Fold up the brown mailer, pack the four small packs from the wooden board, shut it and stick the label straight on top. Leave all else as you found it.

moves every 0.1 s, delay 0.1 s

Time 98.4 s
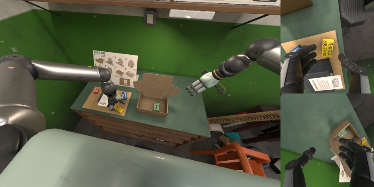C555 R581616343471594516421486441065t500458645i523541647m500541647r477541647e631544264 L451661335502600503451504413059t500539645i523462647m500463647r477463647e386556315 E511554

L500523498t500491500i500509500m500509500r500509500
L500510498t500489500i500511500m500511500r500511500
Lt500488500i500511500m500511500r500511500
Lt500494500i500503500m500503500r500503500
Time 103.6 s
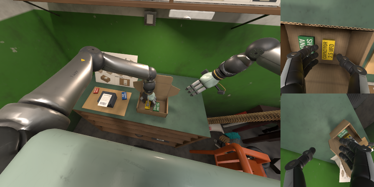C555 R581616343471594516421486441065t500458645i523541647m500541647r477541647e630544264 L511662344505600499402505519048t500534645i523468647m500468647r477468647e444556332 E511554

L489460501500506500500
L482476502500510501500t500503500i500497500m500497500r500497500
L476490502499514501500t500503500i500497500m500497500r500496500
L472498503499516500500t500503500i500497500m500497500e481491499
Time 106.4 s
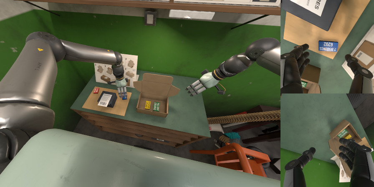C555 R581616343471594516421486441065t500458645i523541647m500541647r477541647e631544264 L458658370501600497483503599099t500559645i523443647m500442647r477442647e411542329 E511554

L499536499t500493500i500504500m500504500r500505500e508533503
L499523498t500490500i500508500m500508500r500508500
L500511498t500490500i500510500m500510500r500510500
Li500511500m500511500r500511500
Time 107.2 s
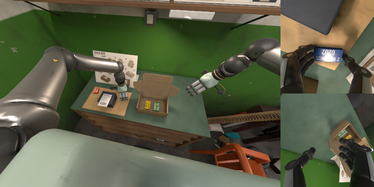C555 R581616343471594516421486441065t500458645i523541647m500541647r477541647e631544264 L459673369501600498483502599080t500551645i523455647m500454647r477455647e414555330 E511554

Lt500485499i500509499m500509499r500509499
L499497499
L499489498t500488498i500509499m500510499r500510499
L500479499t500487499m500509500r500509500
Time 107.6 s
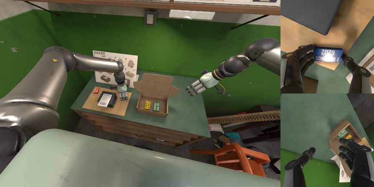C555 R581616343471594516421486441065t500458645i523541647m500541647r477541647e631544263 L458672369501600498483503599075t500549645i523456646m500456646r477456646e414555329 E511554

L500464499
L499452499i500507500
L500450499
L500459499e499475498
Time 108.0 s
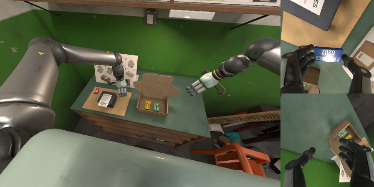C555 R581616343471594516421486441065t500458645i523541647m500541647r477541647e631544263 L458655369501600498483502599075t500549645i523457646m500456647r477457647e410546328 E511554

L499477499e501486499
L499492499
hold
hold
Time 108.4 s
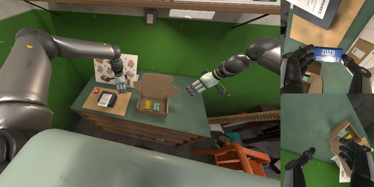C555 R581616343471594516421486441065t500458645i523541647m500541647r477541647e631544264 L458647369501600498483502599075t500549645i523457646m500456647r477457647e408539327 E511554

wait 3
L499499499
hold
hold
L507499483500502500500
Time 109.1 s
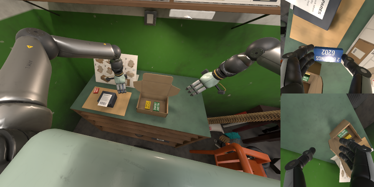C555 R581616343471594516421486441065t500458645i523541647m500541647r477541647e631544264 L458647369501600498483503599075t500549645i523457646m500456647r477457647e408539327 E511554

L516499467500503500500
L523499456500504500500
L529499452500505500500
L535499458500506500500
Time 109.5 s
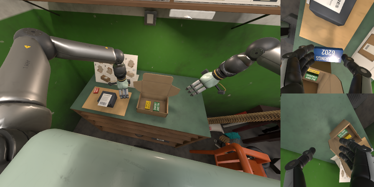C555 R581615343471594516421486441065t500458645i523541647m500541647r477541647e631544264 L466647355501600498488502599075t500549645i523457647m500456647r477457647e407539327 E511554

L541499468500507500500e532500510
L549499481500507500500e544499511
L556499491500508500500e551502511
L559499495499508500500e556505508
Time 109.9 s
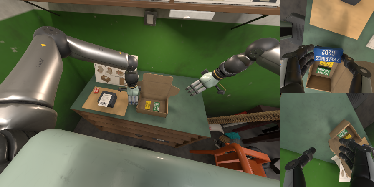C555 R581616343471594516421486441065t500458645i523541647m500541647r477541647e631544264 L486647343500600498499502600075t500549645i523457647m500456647r477457647e419539331 E511554

L559499496500508499500e559503503
L558500495500508500500
L557498496500508500500
L552503496500507499500
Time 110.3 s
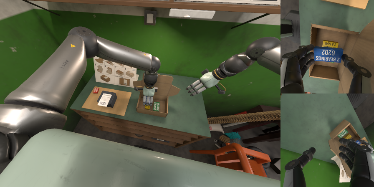C555 R581615343471594516421486441065t500458645i523541647m500541647r477541647e630544264 L512646342499600497511503599075t500549645i523457647m500456647r477457647e444540332 E511554

L544510497501506499500
L527522498501504499500
L511534499
L501538500
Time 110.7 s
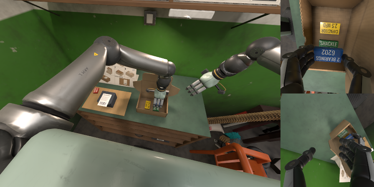C555 R581615343471594516420486441065t500458645i523541647m500541647r477541647e630544264 L528654341499600497519503598075t500549645i523457647m500456647r477457647e463546329 E511554

L498535499
L498525499
L499516499t500489500i500505500m500506500r500506500
L499507499t500496500i500502500m500502500r500502500
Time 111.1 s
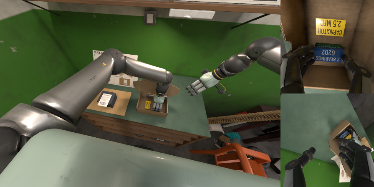C555 R581615343471594516421486441065t500458645i523541647m500541647r477541647e630544264 L529668341500600497519503598075t500549645i523457647m500456647r477457647e467556328 E511554

Lt500501500i500499500m500499500r500499500
hold
Lt500501500i500499500m500499500r500499500
Li500499500m500499500r500499500
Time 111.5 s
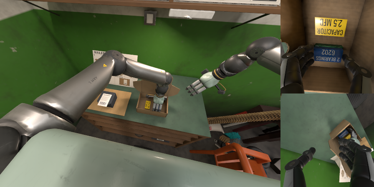C555 R581615343471594516421486441065t500458645i523541647m500541647r477541647e630544264 L529669341500600497519503598078t500551645i523455647m500455647r477455647e467557327 E511554

L499499499t500503500i500497500m500497500r500497500
Lt500506500i500493500m500493500r500493500
Lt500505500i500493500
Lt500502500
Lt500499500
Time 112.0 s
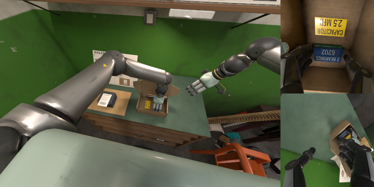C555 R581615343471594516421486441065t500458645i523541647m500541647r477541647e630544264 L529669341500600497519502598089t500555645i523449647m500449647r477449647e467557327 E511554

Lt500499500
L499497499
L499486499
L499472499e499482503
L497459499e494472504
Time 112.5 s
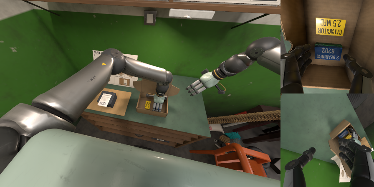C555 R581615343471594516421486441065t500458645i523541647m500541647r477541647e630544264 L529665341500600497519502598089t500554645i523448647m500448647r477448647e466556328 E511554

L493454499500498500500t500499500e489469504
L479462499500493500500i500501500m500501500e475478507
L463476498499488501500t500498500i500502500r500501500e463487509
L449489499499484500500t500497500e451494509
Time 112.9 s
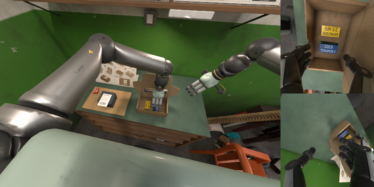C555 R581616343471594516421486441065t500458645i523541647m500541647r477541647e630544264 L523649341500600498512502599088t500554645i523448647m500448647r477448647e459544330 E511554

L442497499500481500500t500493500i500503500m500503500r500503500e444499507
L439500498499479500500t500498500e442501503
L438500497499479500500t500498500m500502500
L439500497500479500500t500502500
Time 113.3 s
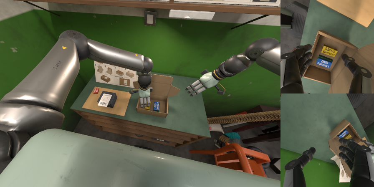C555 R581616343471594516421486441065t500458645i523541647m500541647r477541647e630544264 L498648340501600497482503598082t500550645i523451647m500450647r477450647e435543333 E511554

L440501498500480500500t500498500i500503500m500503500r500503500
L441500501499480500500t500498500i500502500m500502500r500502500
L441500506499479500500t500499500m500501500r500501500e449499482
L444500514499480500500t500498500i500502500m500503500r500503500
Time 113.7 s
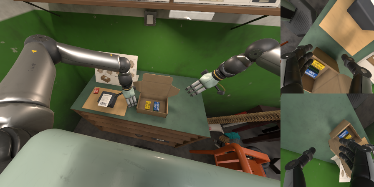C555 R581616343471594516421486441065t500458645i523541647m500541647r477541647e631544264 L472648341502600497452503588079t500549645i523452647m500452647r477452647e409544328 E511554

L447499521499480500500t500498500m500502500r500502500
L448499526500480501500t500500499m500501500r500501500
L448500527500480501500t500497500i500504500m500503500r500503500
L447500528500480500500t500499500i500501500m500501500r500501500e478499485
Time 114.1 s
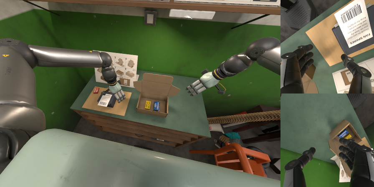C555 R581615343471594516421486441065t500458645i523541647m500541647r477541647e631544264 L449647351503600497428504569076t500548645i523454647m500454647r477454647e391544319 E511554

L447500528500480500500t500495500i500503500m500503500r500503500
L447500528500480500500t500498500i500503500
L448500527500480500500t500496500i500504500m500505500r500504500
L448500528501480500500i500501500m500502500r500502500
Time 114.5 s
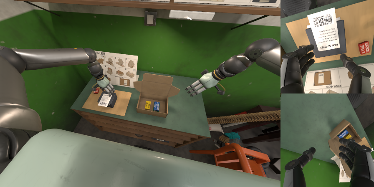C555 R581616343471594516421486441065t500458645i523541647m500541647r477541647e631544264 L425649364504600498410505544071t500545645i523458647m500457647r477457647e382545312 E511554

L448500528501480501500t500493500i500503500m500503500r500503500
L449499528500480501500t500498500m500502500
L450499527500481500500t500498500i500502500e509503508
L455499524501483500500t500494500i500504500m500504500r500504500e511502509
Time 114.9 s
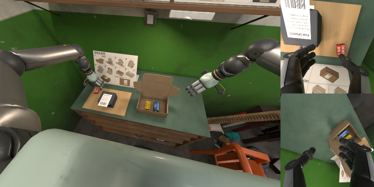C555 R581616343471594516420486441065t500458645i523541647m500541647r477541647e631544264 L402649377505600499401505514063t500541645i523460647m500460647r477460647e380547311 E511554

L465498519501486501500t500499500i500501500m500501500r500501500
L480499510501492501500t500495500i500503500m500503500r500503500
L494499502t500501500i500499500m500501500r500501500
Li500499500
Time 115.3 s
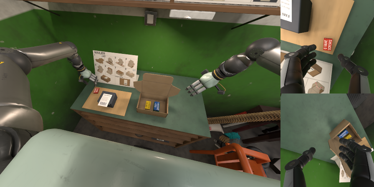C555 R581616343471594516420486441065t500458645i523541647m500541647r477541647e631544263 L389649383505600500400505497058t500538645i523463647m500462647r477462647e384548314 E511554

Li500499500
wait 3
L501499499
hold
hold
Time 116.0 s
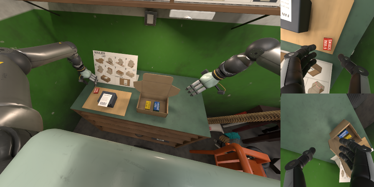C555 R581616343471594516420486441065t500458645i523541647m500541647r477541647e631544264 L390648384505600501400505498059t500539645i523462647m500462647r477462647e384548314 E511554

L501517499
L502535499500501500500
L502544499
L501543500500501500500t500498500i500502500m500502500r500502500
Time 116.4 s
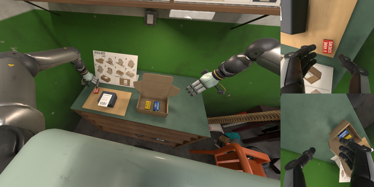C555 R581616343471594516420486441065t500458645i523541647m500541647r477541647e631544264 L390659384505600500400505499059t500539645i523462647m500462647r477462647e386552315 E511554

L501535499t500495500i500505500m500505500r500505500
L501523498t500491500i500509500m500509500r500509500
L500510498t500489500i500511500m500511500r500511500
L500502498t500488500i500511500m500511500r500511500
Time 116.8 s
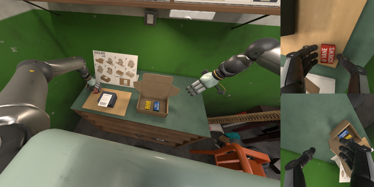C555 R581616343471594516421486441065t500458645i523541647m500541647r477541647e631544263 L390673384505600500400505499047t500534645i523468647m500469647r477468647e391562318 E511554

Lt500492500m500507500r500507500
Lt500496499i500501499m500502499r500502499
Lt500491497i500503498m500504498r500504498
Lt500487496i500505498m500506498r500506498
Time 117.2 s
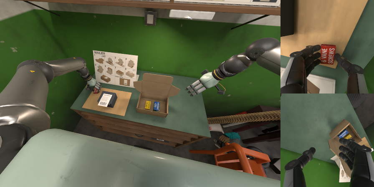C555 R581616343471594516420486441065t500458645i523541647m500541647r477541647e631544264 L390673384505600500400505499037t500528645i523474647m500474647r477474647e391562318 E511554

hold
L500496498t500487496i500507499m500508498r500507498
L500489498
L500479499
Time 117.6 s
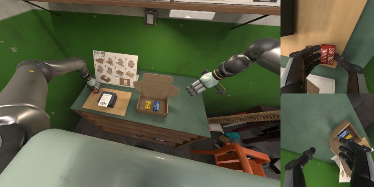C555 R581616343471594516421486441065t500458645i523541647m500541647r477541647e631544264 L390672384505600500400505499035t500527645i523474646m500474646r477474646e391562318 E511554

L501463499
L501451498
L501451498e492473497
L501460498e496479499
